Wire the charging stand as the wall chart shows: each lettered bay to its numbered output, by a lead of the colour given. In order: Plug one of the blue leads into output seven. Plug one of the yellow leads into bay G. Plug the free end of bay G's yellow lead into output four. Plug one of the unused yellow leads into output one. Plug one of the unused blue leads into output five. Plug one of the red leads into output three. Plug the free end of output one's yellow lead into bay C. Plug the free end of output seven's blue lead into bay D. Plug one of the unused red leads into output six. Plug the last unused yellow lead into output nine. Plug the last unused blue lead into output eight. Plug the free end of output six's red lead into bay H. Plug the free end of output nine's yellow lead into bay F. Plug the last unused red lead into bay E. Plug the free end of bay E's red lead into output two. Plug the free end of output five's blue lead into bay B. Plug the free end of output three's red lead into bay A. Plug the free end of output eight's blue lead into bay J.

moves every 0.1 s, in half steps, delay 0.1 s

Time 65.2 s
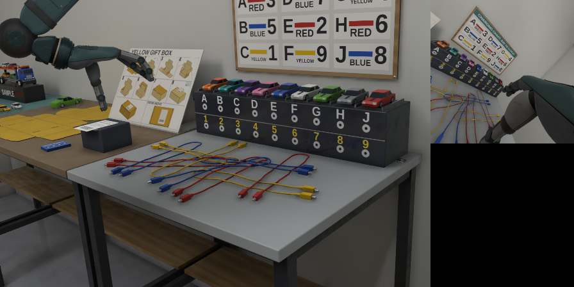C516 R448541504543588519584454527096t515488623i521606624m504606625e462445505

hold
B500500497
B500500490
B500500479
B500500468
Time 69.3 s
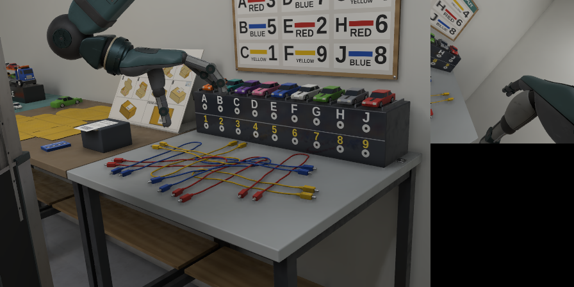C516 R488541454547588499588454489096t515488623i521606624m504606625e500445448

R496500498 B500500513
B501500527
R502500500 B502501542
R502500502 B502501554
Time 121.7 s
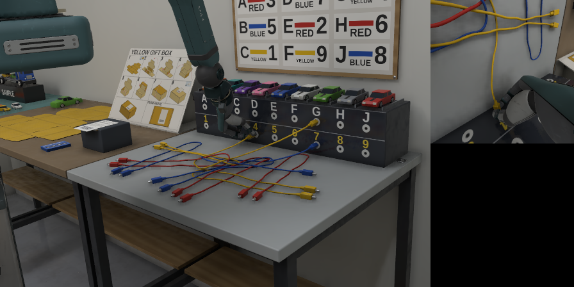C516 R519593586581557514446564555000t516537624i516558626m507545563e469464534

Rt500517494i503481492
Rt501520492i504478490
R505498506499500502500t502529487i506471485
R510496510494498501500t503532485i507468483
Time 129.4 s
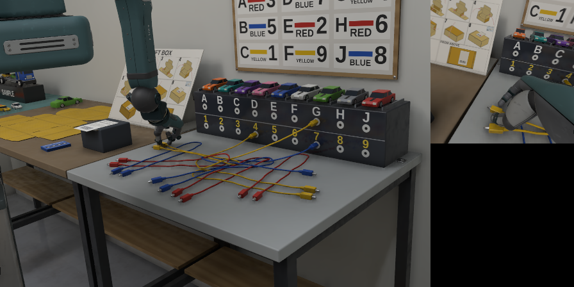C516 R454598597469586541580500560009t516529624i515563625m507543574e446467546

hold
Ri500495500
R498506499t500504500i501494500
Rt500504500i501494500
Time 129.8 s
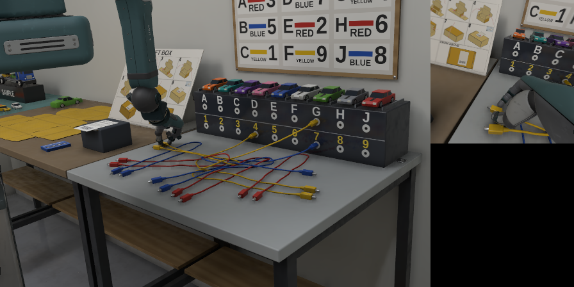C516 R455598597469586541580500560005t516532624i515561626m507543574e446467546

Rt500504500i501493500
Rt499500500i500496499
Rt500509497i502488496m500500498
Rt501519493i503479491m500500497
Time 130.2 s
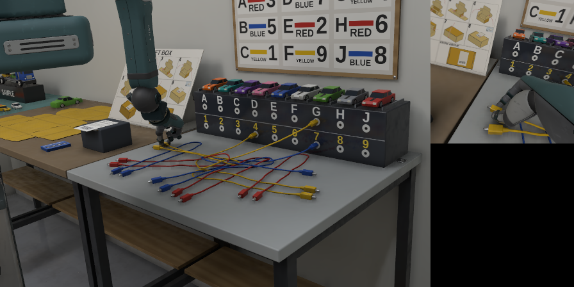C516 R455598597469586541580500560002t516534625i516558627m507543574e446467546

Rt502526489i505474487m500500497
Rm500500497
Rt502526489m500500497
R498496499t502525490m500500497
R500478500m500500497
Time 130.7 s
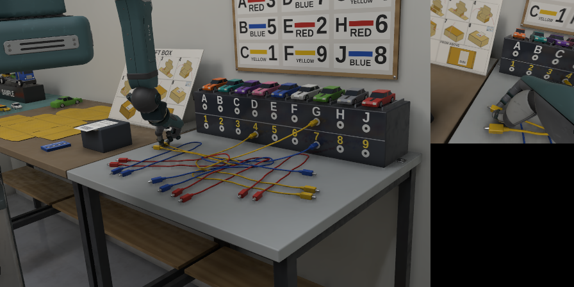C516 R454598597469586541580500560000t516536624i516556625m507544570e446467546

R507456507t502522491i504477490m500500497
R517442514t501515495i503485494m500500497
R517450514500502500500t501512497i502488496m500500497
R510474507m500500497
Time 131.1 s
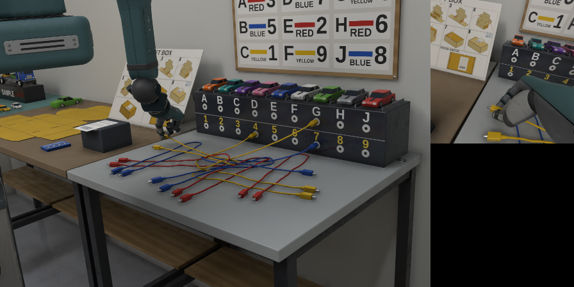C516 R456591599469586541580500560000t515535624i517556626m507544566e447460545

Rt501512496m500501498
R502500501m500501498
hold
hold
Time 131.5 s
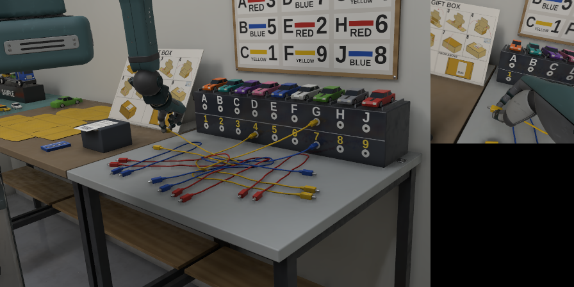C516 R457587600469586541581500559000t515535624i516557626m507544564e447457544

hold
R508498503501514513500
R517496507500528527500
R520494509500536534500
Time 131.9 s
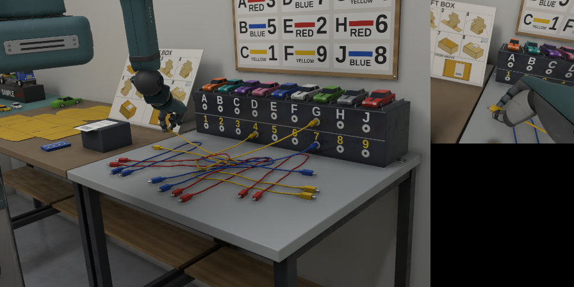C516 R458587600467584543584505554001t515535624i516557626m507545563e447457544

R520494509500536534500
R520496509501536533500
R522498511500536532500t503512496
R520502509500538532500t503513496i502486495
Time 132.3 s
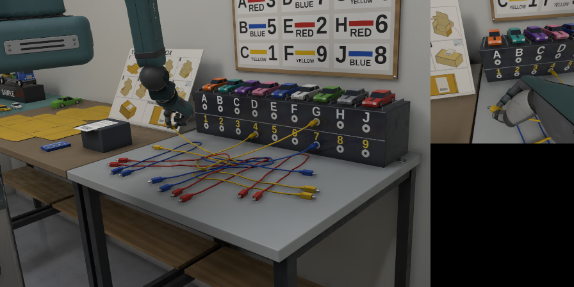C516 R462586603460575553591526531001t515535624i516557626m507545563e449456543

R522502511501538530500t503512496i502487495
R521504508501538530500t502513496i502486495
R520506509499538529500t502512496i502487495
R519508508499540529500t502513496i502486495
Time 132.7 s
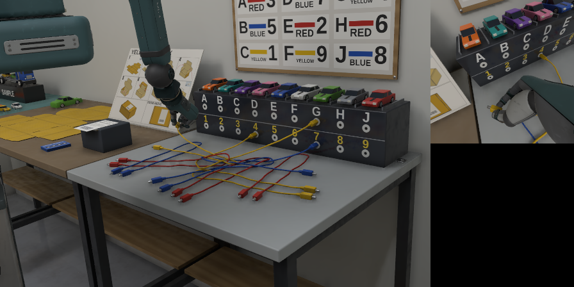C516 R466586606461566564588546507001t516535624i517557626m507545563e450456543

R520508509499540529500t502516495i502484494
R519508508499540529500t502513496i502486495
R518510510498540528500i502486495
R518510510499540526500t502516494i503484493
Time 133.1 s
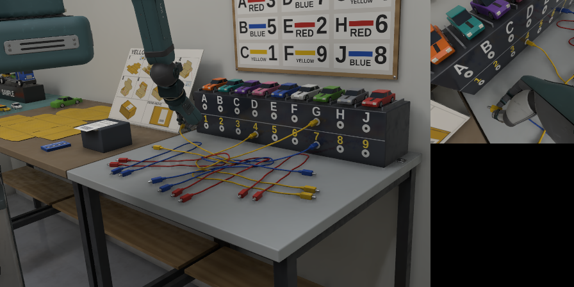C516 R469588608468559574575563482000t516535624i517557626m507545563e451458543

R516510511499540526500t502518493i502481492
R516508511497542525500t503521492i503479491
R517508514497542525500t503518494i504481493
R520510517498538520500t503520492i504479491
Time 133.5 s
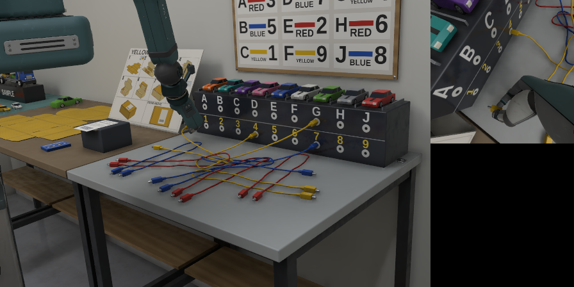C516 R473590611481555581554575462000t516536624i516557626m507545563e451460544

R522512521498530516500t503523491i504476489
R526512523499518509500t503521492i501477490
R523512523499508504500t502513495i501485494
R516506516t502511496i501488495
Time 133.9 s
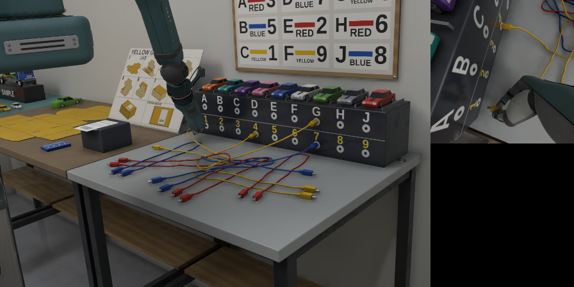C516 R478592615491554583539579453000t516536624i517557626m507545563e451464544

R507502505500500500500
Ri502488496
hold
hold
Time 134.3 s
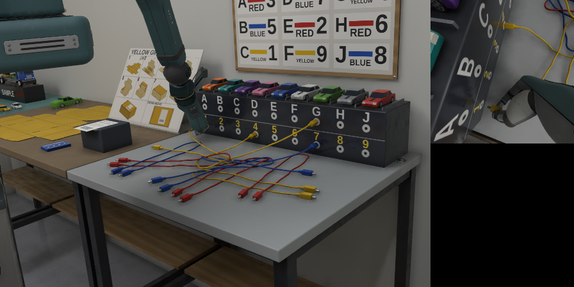C516 R479593617491554583538579452001t516535624i516557626m507545563e452466544

R505502503506504499500
R508502506511506498500
R510502507510504497500
R508500506
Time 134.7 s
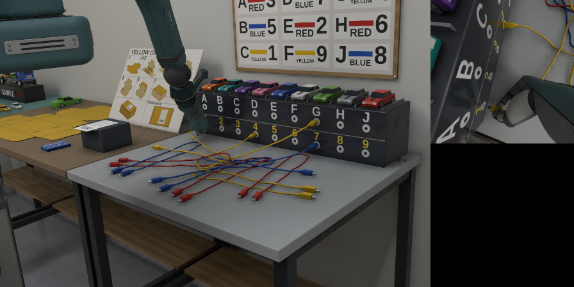C516 R480593618493551586538581455001t516535624i516557626m507545563e452467544

R507500507
R507500507499502502500
R509498509497506505500
R508496510493508507500
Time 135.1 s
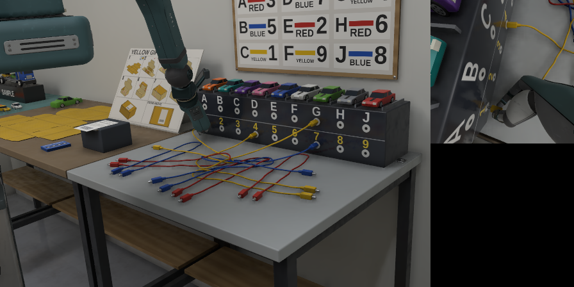C516 R482593619494550586537581455000t516535624i516557626m507545563e452469544

R504496508494506505500t502513496i502486495
Rt503515495i503483493
Rt504518494i504480492
Rt504520493i504478491
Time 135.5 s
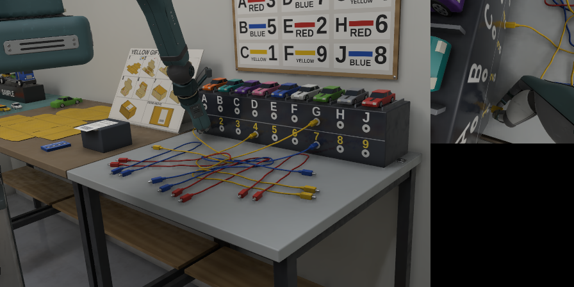C516 R482593620495553585533581451000t515536624i516557626m507545563e452469544

Rt504522491i503476489
Rt504523490i501472486
Rt505522491i503474488
R502500501t505516494i503480492
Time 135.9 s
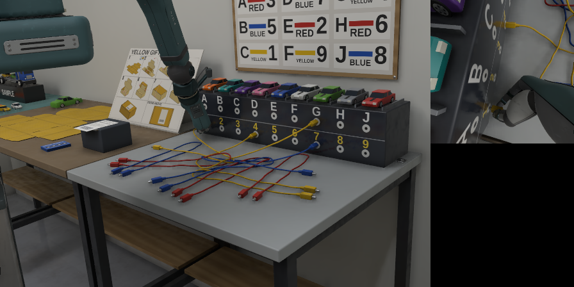C516 R482593620495553585533581451000t515537624i516557626m507545563e452469544

R500502500t504512496i502485494
R498504499508498496500t504510497i502488496
R498506499516496492500t504508498i502490497
R500506497520496489500t503506499i501492498
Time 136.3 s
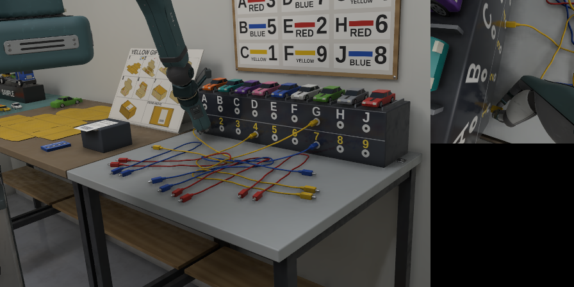C516 R482593620496550586535582454001t516535624i516557626m507545563e452469544

R500504497522498489500t501504499i501495498m500500501
R498502499516498492500m500500503
Rm500499504
hold
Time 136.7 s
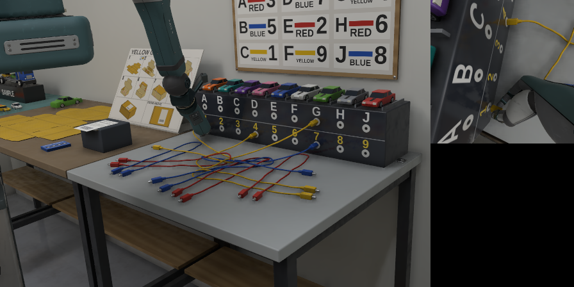C516 R482593620497540592542584465002t517534625i516557626m507545564e453471544

hold
Rt500506498i501493498m500500502
Rt501511497i502488497m500500501
R502496504494502505500t501516494i503483494m500501499
R505492506487506508500m500500497
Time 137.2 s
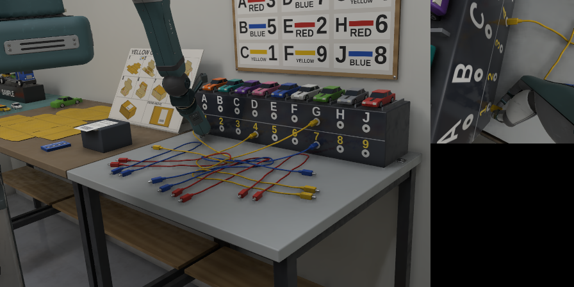C516 R482593620497540592542584465001t517535624i516557626m507544568e453471544

R506490512485508511500t502518493i503481492
R508490516485512514500t502521492i503477490m500500497
R509490519486512512500t503523491i503473488
R509490521490510510500t505526489i503470485m500501499
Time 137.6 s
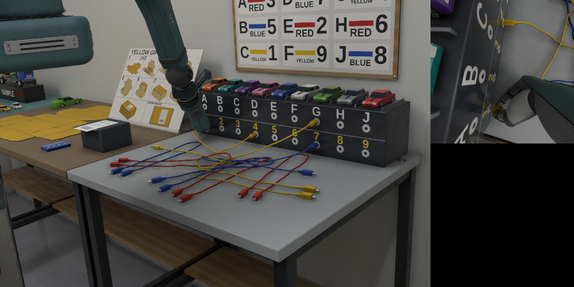C516 R483593620499550587531583453000t514537623i518557626m507544564e452470544

R509492521493508507500t507528487i506467483
R511494520495506504500t508531485i507464480
Ri508464480m500500499
Rt508530485
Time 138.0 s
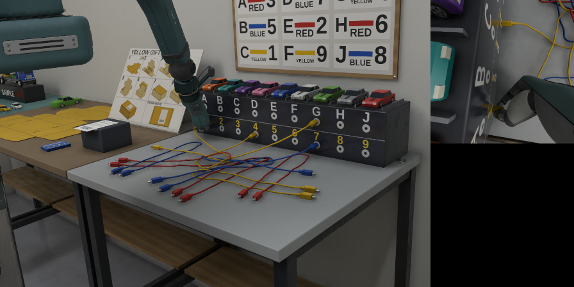C516 R483592622500555584524581447000t513538623i516558626m507545563e452470544

hold
hold
R500498503500500500500t509527487i507466482
R496500495t509526488i507468483
R496502495t508525489i506469485
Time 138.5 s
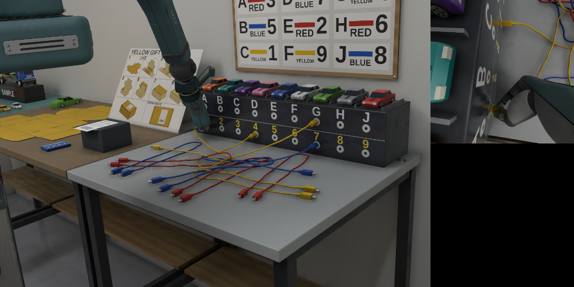C516 R483592621500555583524581447000t514538623i516558626m507545562e452470544

Rt507525489i506470485
Ri506471486
Rt506525489i505472486
R498500499500500500500
hold
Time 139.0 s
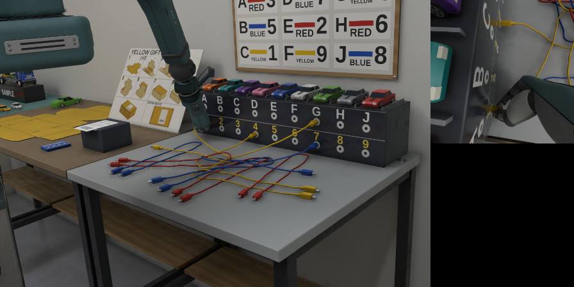C516 R483592621500555584525581447000t515537624i516557626m507545562e452470544

Rt505519493i503479491
R502500501t501506498i500492498
R503500502t499499500i498501500
Rt499496500i495503499
R501498498t501495500i499504499
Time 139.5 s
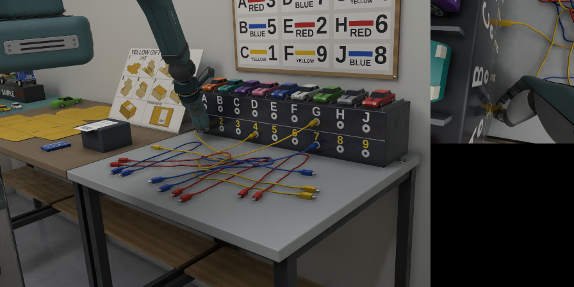C516 R483593621500555584525581447001t514536624i517559627m507545562e452470544

R496486478t501491500i499508499m500499505
R491472454t501494500i499507499m500499504
R476460434488498504500i499504500m499499508
R462456422474492509500i499500500m499500504
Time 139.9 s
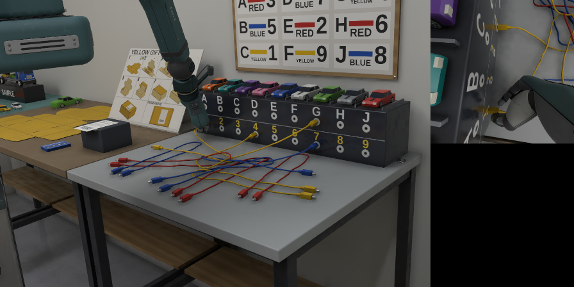C516 R482590617500555584525581447011t515528624i516566625m507544566e453465543

R448454417462488512500i500499500
R442458413455484515500t500500501m500500502
R441464410453482518500
R441470407452482520500m500500502
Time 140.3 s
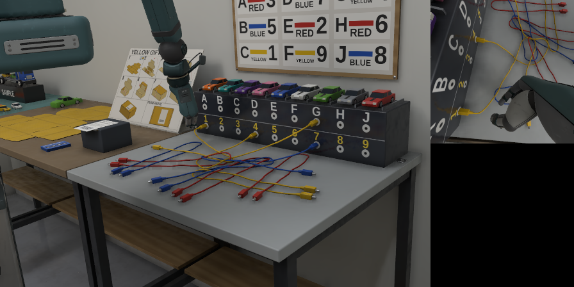C516 R474582602492569572523571434012t515527624i515566625m506543570e450448541

R441480407452482520500m500500502
R440488404451480522500m500500502
R444494402452480523500m500500502
R447498402452482523500m500501502
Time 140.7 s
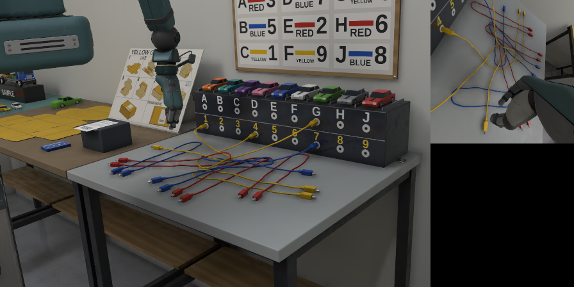C516 R460578579472587540525547415012t515528625i515566625m506543572e448442539

R446502403454482524500
R444510402454482524500
R445522405453482525500
R447536409454482527500
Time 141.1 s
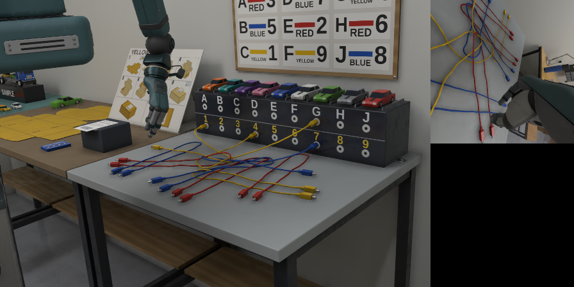C516 R448578558455589508531523408012t515528625i515566625m506544574e446444541

R451552419459484523500
R459558432469488517500
R475540458480492511500
hold
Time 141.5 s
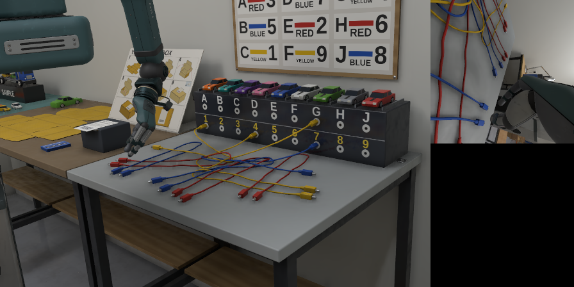C516 R437587540443579478539502408012t515528625i515566625m506544574e444460546

hold
hold
hold
hold
R499500502
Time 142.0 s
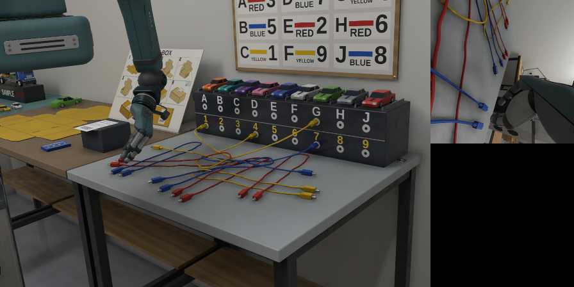C516 R436589538441577475540500408012t515528625i515566625m506544574e444463546

hold
hold
hold
R501518498
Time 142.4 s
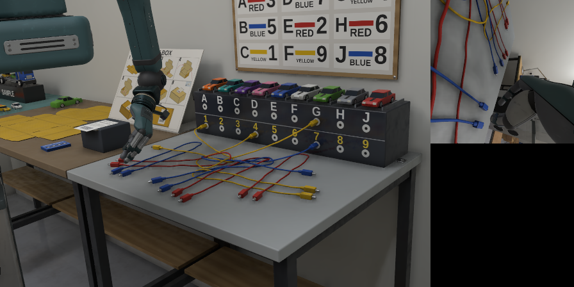C516 R436589538442577475540500408012t515528625i515566625m506544574e443463547

R501536498
R501542498
R502534501
R500526500
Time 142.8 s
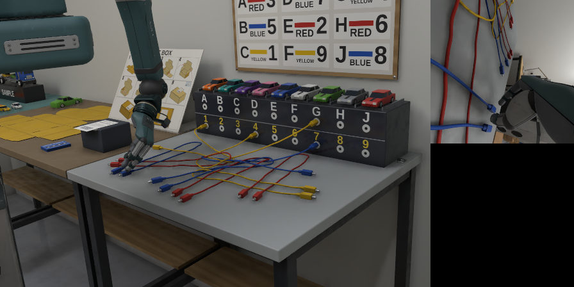C516 R436595538441577474540500408012t515528625i515566625m506544574e444469547

R500520500
R500512500
hold
hold
Rt501506500i500495500
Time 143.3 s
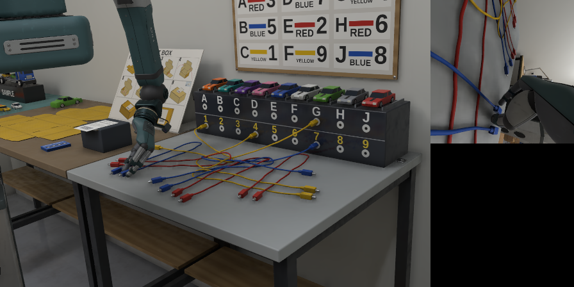C516 R436598538441577474540500408012t514528625i515566625m506544574e444472547

hold
Rt501506500
Rt501506500i501493500
Rt501506500
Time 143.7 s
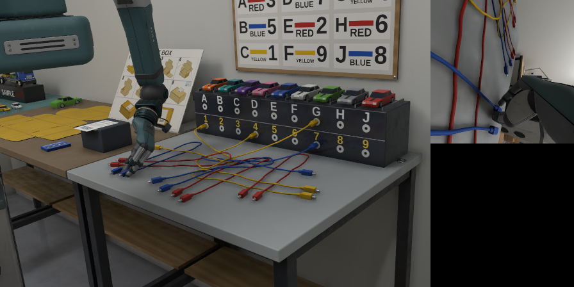C516 R436598538441577474540500408007t514533625i515565626m506544574e444472547

Rt501506499i501492499
R501506498502500501500t501506500i502490499
Rt500502499i501493498
Rt501510496i503484495m500500498
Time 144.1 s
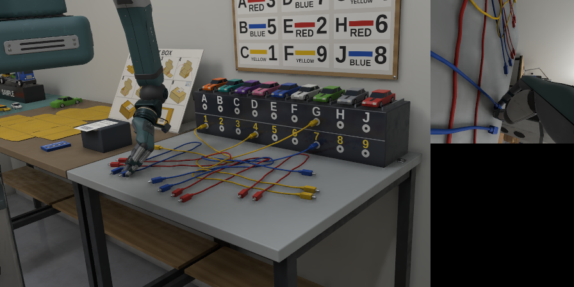C516 R436598538441577474540500408001t515538625i515563627m506544574e444472547

Rt502519491i504475490m500500497
Rt503525489i506470487
Rt502522490i506470487m500500497
Rm500500497
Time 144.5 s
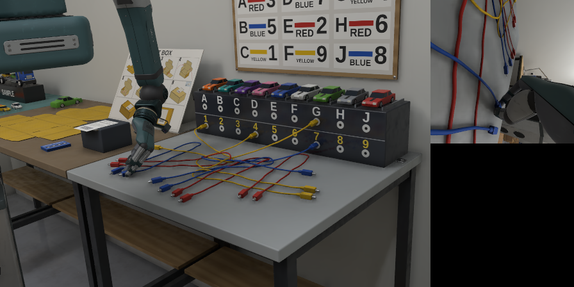C516 R436598538441576474540500408000t516541623i515562626m506544572e444473547

R502508501m500500497
R502498501m500500497
R503478502
R510458502502502501500m500500497
R521442505500506500500t501515494i504477491m500500497
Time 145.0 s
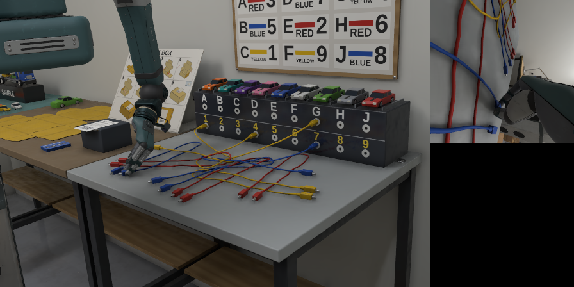C516 R436597538441577474540500408000t516541623i515561626m507544568e444471547

R524450504500508500500t500508498i503485495m500500497
R515474503t500508497m500500497
hold
Rt501511496i502486495m500501498
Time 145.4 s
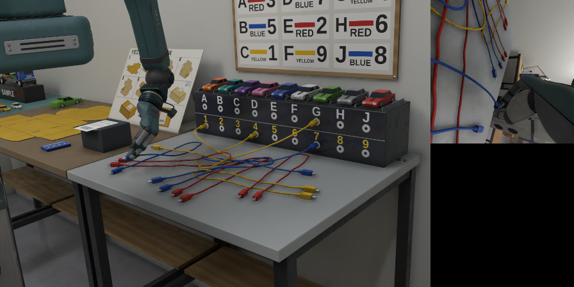C516 R440587539440577477536501407000t515538624i516560626m507544564e447462545

hold
R500500500t501512496
R502500501503498502500
R517500504515494513500
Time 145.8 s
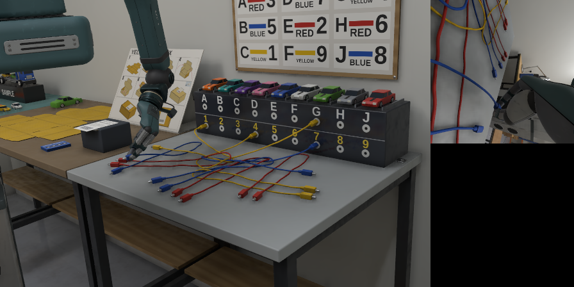C516 R440588539440577477536500407000t515538624i516560626m507545562e447463545

R536498508527486524500
R545498509535480530500
R546498511538476529500
R544498511538474526500
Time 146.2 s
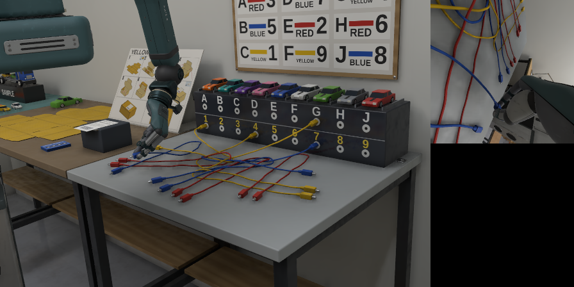C516 R445587541431571483543521412000t515538624i516560626m507545562e453459542

R542498513536472522500
R542498513537470521500
R542498513536466518500
R541498514536464515500
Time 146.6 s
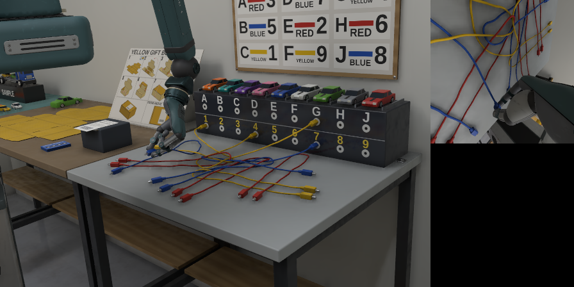C516 R454587543422561486552550431000t515538624i516560626m507545562e461456538

R540498516534462514500
R538498515534462511500
R538498515533460509500
R538496515531458507500
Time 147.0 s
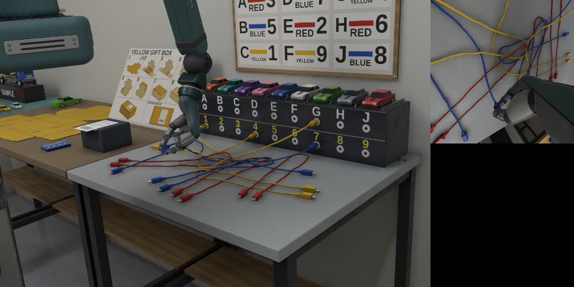C516 R463586546421557479560570461000t515538624i516560626m507545562e466454534

R538496515530458506500t501515495i502484494
R537498514528458502500t502517494i503482493
R537500514528456502500t502520492i503479492
R536498515526454501500t502522491i504477490
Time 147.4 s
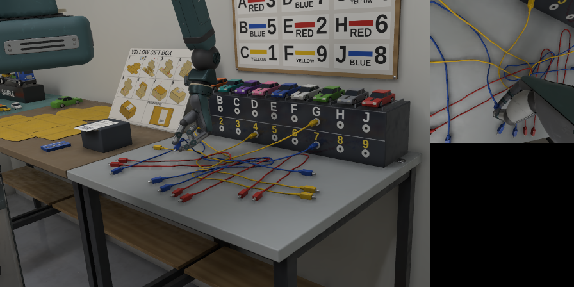C516 R471585549426559468564577496000t515538624i516560626m507545562e468452532

R536498515526454498500t503524490i505475489
R534498514524454497500t503525489i505473488
R532500513522452496500
R532500513522452493500
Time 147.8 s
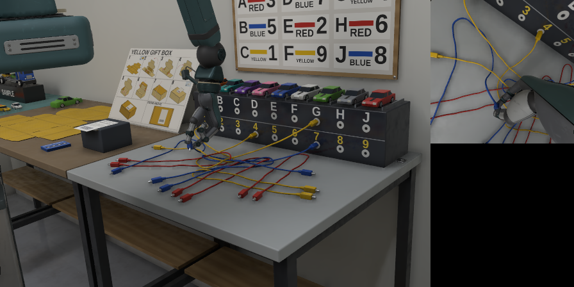C516 R479585551439566457560574530000t514539624i516560626m507545562e470450530

R532500513520452492500
R531500512519452491500
R531502512517452490500
R532502510515452489500
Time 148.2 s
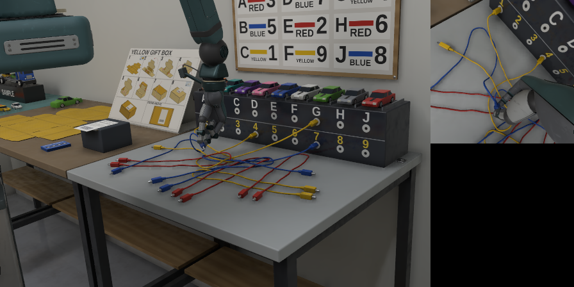C516 R486586554459576449547565559000t515539624i515560626m507545562e471449529

R532502510514452488500
R532500510515452486500
R529500511513452485500
R530502509511450484500
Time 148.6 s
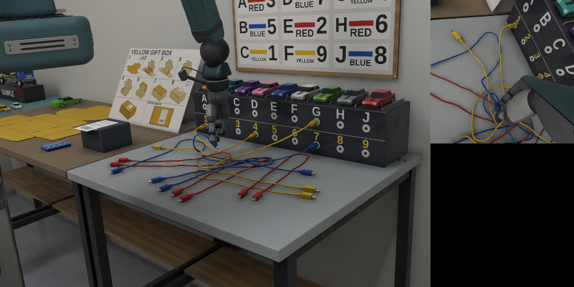C516 R494587556484584447529555579000t515539624i515560626m507545562e471448528

R530504509511450481500t504522491i504476490
R530502509509452480500t505525489i505474488
R529502508508454479500t504522491i503476490
R530504506506454477500t503514495i499483494
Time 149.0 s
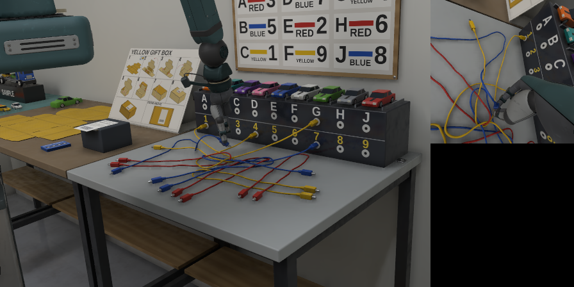C516 R501587558513588453505546588000t515540624i520560626m507545562e472448528

R531504507504454476500t503510496i499486495
R531504507506454475500
R530504506504454473500
R530506506502454472500i502487495
